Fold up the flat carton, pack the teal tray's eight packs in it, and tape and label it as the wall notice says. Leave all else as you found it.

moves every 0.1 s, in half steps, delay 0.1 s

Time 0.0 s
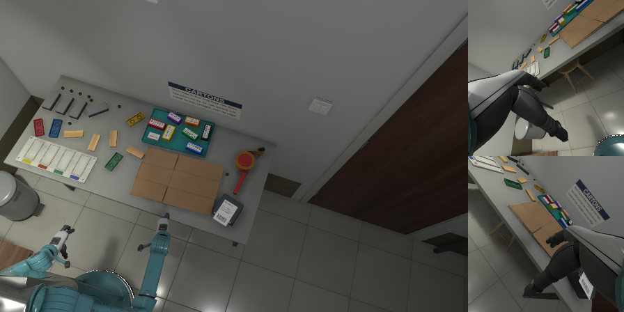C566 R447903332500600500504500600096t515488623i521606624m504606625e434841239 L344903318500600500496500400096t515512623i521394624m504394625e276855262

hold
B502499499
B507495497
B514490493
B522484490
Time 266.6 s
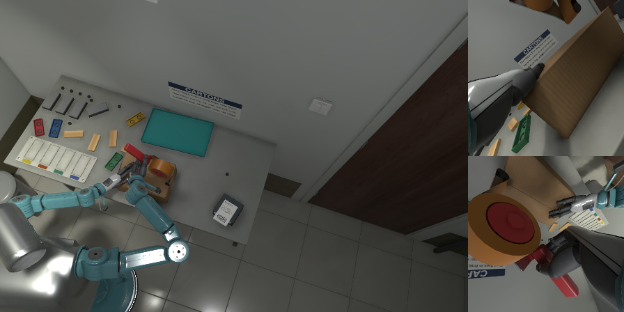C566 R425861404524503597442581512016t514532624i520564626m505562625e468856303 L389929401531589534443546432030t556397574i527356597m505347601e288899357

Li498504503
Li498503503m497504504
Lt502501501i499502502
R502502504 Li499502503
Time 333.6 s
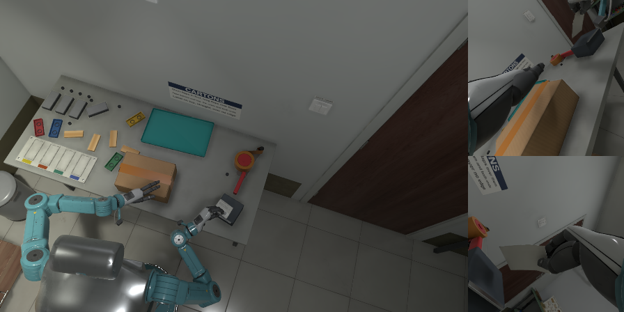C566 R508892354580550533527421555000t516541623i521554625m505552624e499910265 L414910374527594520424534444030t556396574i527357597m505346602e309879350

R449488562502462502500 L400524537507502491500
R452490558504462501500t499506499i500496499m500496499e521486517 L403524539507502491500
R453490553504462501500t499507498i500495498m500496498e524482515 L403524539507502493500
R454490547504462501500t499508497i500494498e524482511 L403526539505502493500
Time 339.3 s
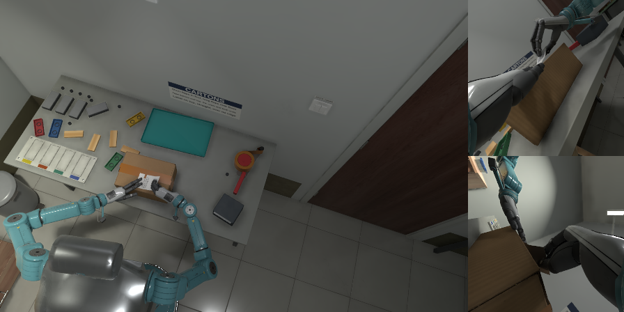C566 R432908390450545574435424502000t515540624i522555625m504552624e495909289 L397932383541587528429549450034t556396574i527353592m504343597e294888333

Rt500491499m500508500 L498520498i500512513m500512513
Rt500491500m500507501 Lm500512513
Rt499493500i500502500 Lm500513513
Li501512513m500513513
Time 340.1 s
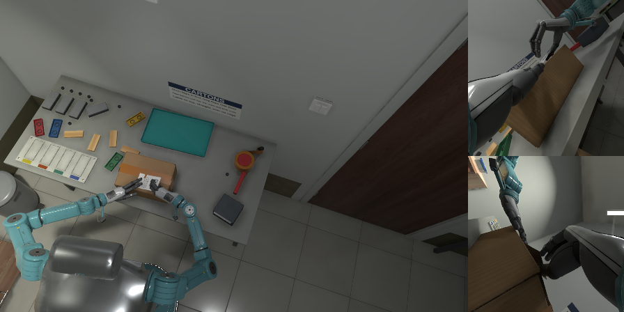C566 R432908390450545574435424502018t516529624i522562625m504562625e494909289 L398931384542586529429551451031t556396574i527355596m504346601e294888333

R547500491t496499500
R551498490 Li498513512m498513513
R555496492t493496501
R545498489t497499500 Lm496514513
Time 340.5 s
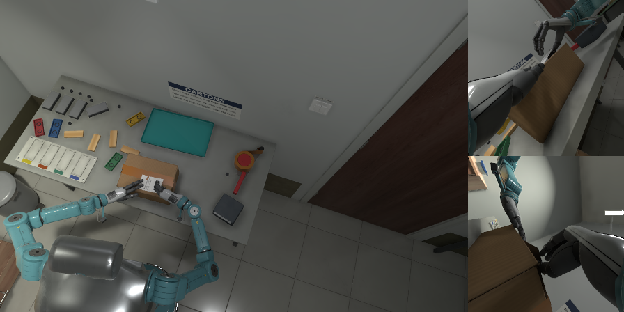C566 R439908388450545574435424502016t516531624i522562625m504562625e497908286 L399931383542586528428550452030t556396574i531356596m508346601e294888333

R522502497t501501500 Li495513513m495513513
R506502501t502502500 Lm494513513
Li494514513
Li494514513m494514513
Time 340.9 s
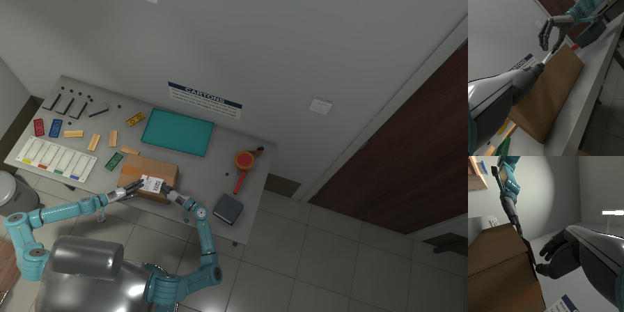C566 R446908386450545574435424502016t515530624i522562625m504562625e500907283 L399931383542586528428550452030t556396574i529356596m506346602e294888333

Li494514513m494513512
Li494514513
Lm495513512
R497502505 Li494514513m495513512
hold
Lm495513512
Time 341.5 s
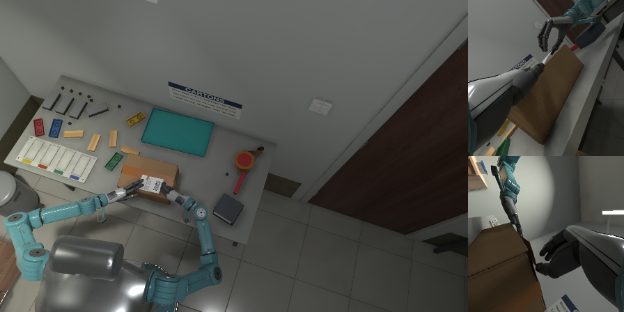C566 R445908386450545574435424502016t515531624i522562625m504562625e500907284 L399930383542586529428551453030t556396574i527356597m504347602e294888334

hold
hold
R508486501t500494500i500506500m500507500 L496500499
R518472497t500489500i500512500m500512500 L509476493
R524466496t500484500i500517500m500515500 L538476486m497510509
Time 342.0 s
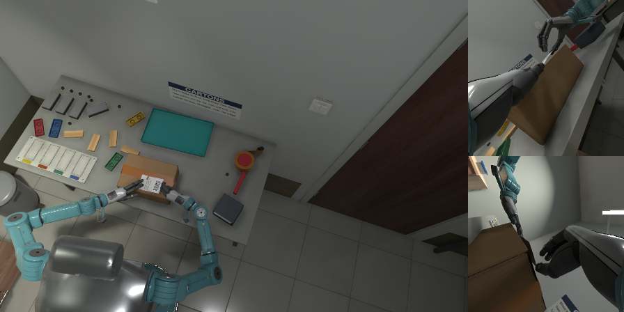C566 R446907386450545574435424502018t515530624i522563625m504563625e500907284 L399929382541587528428550452027t556396574i525359599m503349604e294887334

R523464494t500483500i500517500m500516500 L560492481i498509507m499506505
R523464494m500512500 L548510485m500503502
R523466494 L519524493i501503502m500501500
R521466495 L503536495i503502502m501496497
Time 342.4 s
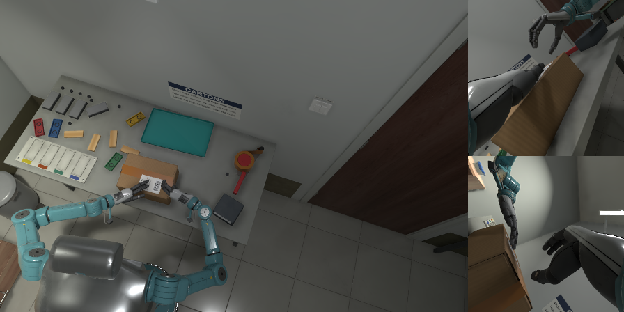C566 R451899385450545574435424502055t515512624i522582625m504582625e506903283 L408926380539588527428547449019t556396574i520367607m499358612e301890337

R521470495 L502536498i504502502m501496497
R514482498 L502514498i505503503m502499500
R506494501 L506490497i506503503m503501501e506480523
L539486490i505502502m503501501e533492531
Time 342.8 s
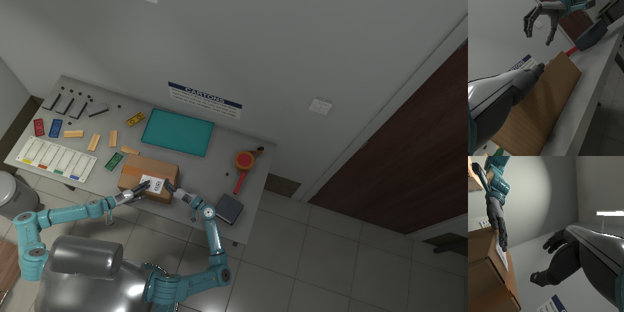C566 R455893384450545574435424502059t515510624i522584625m504584625e510900282 L408928379540587528429549449026t556396574i521361601m500350606e301892336

L566492482i505501501m504497498e559514528
L553506486i503496496m503495495e548520513
L519520495i501494494e520514499
L500526498i499496496m500500499e505510491
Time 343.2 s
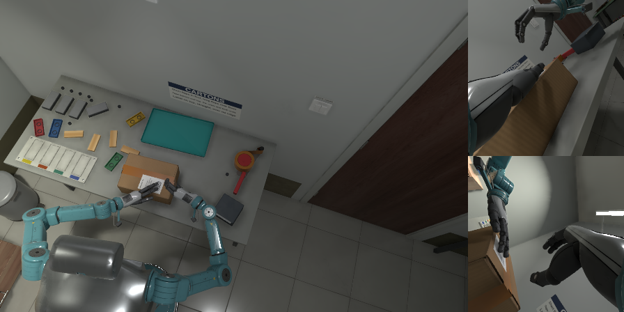C566 R455893384450545574435424502059t515510624i522584625m504584625e510900282 L418927377537589526427546449026t556396574i528362602m504348604e310894340

L498522498i499497497e501508492
L500502500m500499498e500498502
L492482503e492484511
L457480512m501499498e462470506
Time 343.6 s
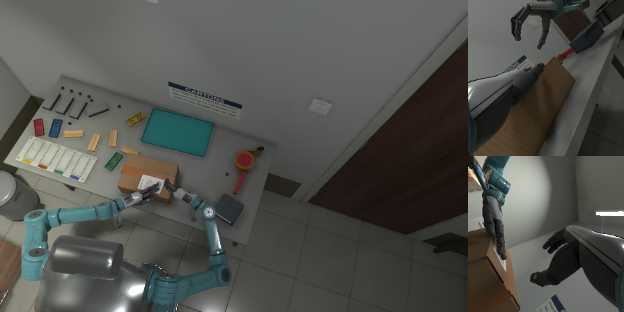C566 R455893384450545574435424502059t515510624i522584625m504584625e510900282 L418929376538588527428547449030t556396574i527356596m504347602e310895339

L422488520m500497496e432458492
L405496524i500501501e420452482
L409498524m500497496e428452478
L442510517m500497496e459474482
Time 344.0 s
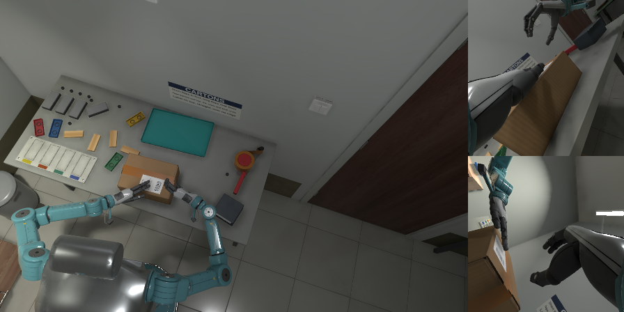C566 R455893384450545574435424502059t515510624i522584625m504584625e510900282 L405926380537589526427546449029t556396574i527356596m504348604e298887338

L479522505e488498490
L498528500
L502518500m500500499
L494478501m501504504
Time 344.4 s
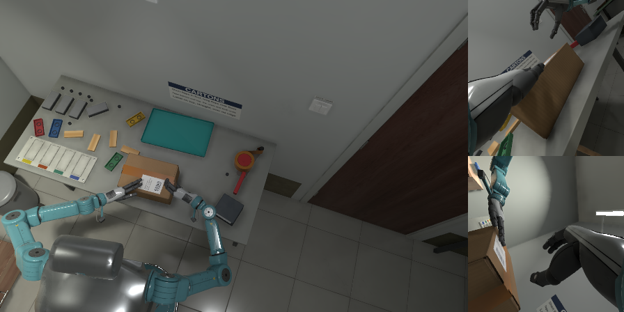C566 R455893384450545574435424502059t515510624i522584625m504584625e510900282 L397929382538589526427546449030t556396574i527356596m504346601e293886334

L484434504m501501500
L461416512m500500499
L440422515m500495494
L426430519
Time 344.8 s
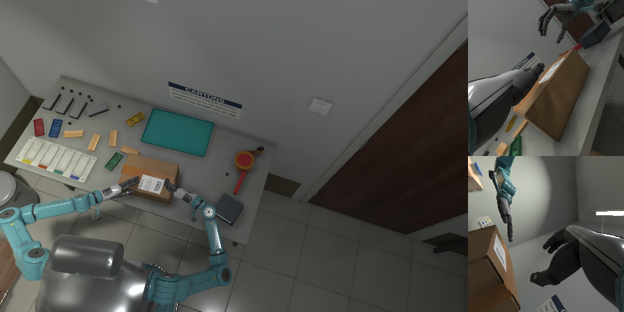C566 R455893384450545574435424502059t515510624i522584625m504584625e510900282 L393919383537589526427546449028t556396574i527357597m505351607e289877336

L428436519500500500500m500496495
L453460513
hold
hold
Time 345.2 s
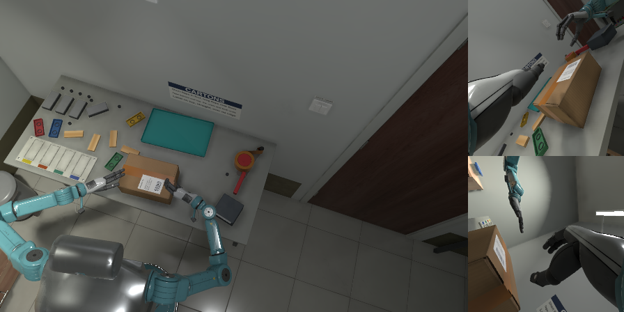C566 R455893384450545574435424502059t515510624i522584625m504584625e510900282 L379906387537589526427546449028t556396574i527357597m505349606e279863332

hold
hold
hold
R502500500
R502500498
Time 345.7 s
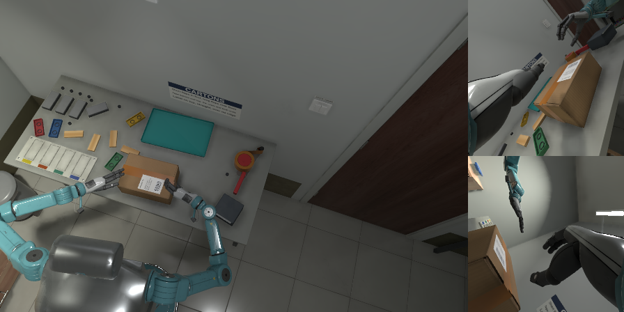C566 R455893384450545574435424502059t515510624i522584625m504584625e510900282 L379906387537589526427545449028t556396574i527357597m505350606e279863332

R502500498
hold
hold
R500500500
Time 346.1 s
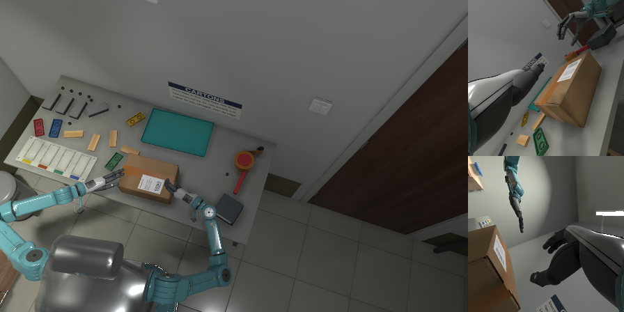C566 R455893384450545574435424502059t515510624i522584625m504584625e510900282 L379906387537589526427545449028t556396574i527357597m505350606e279863332

hold
hold
hold
hold
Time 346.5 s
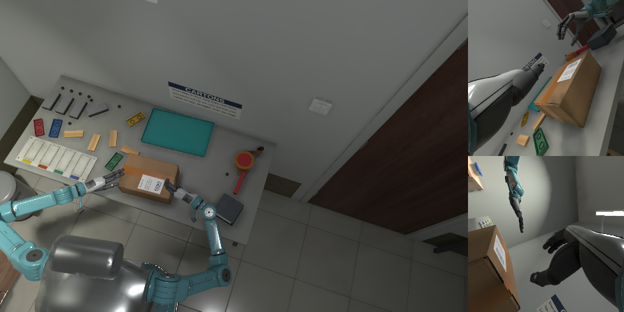C566 R455893384450545574435424502059t515510624i522584625m504584625e510900282 L379906387537589526427545449028t556396574i527357597m505350606e279863332

hold
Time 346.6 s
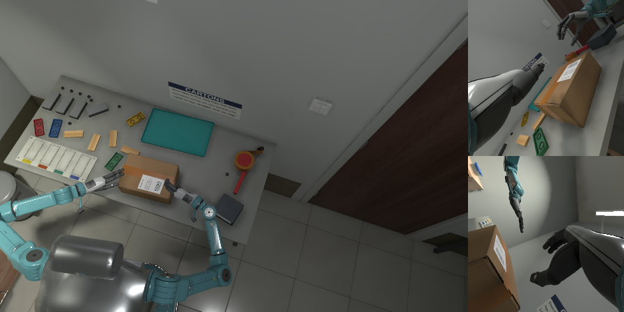C566 R455893384450545574435424502059t515510624i522584625m504584625e510900282 L379906387537589526427545449028t556396574i527357597m505350606e279863332

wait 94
Lm500500499
hold
Lm500500499
Lm500495494
Lm500495494
hold
hold
hold
hold
hold
hold
hold
hold
hold
hold
hold
hold
hold
hold
hold
hold
hold
hold
hold
hold
hold
hold
hold
hold
hold
hold
hold
hold
hold
hold
hold
hold
hold
hold
hold
hold
hold
hold
hold
hold
hold
hold
hold
hold
hold
done
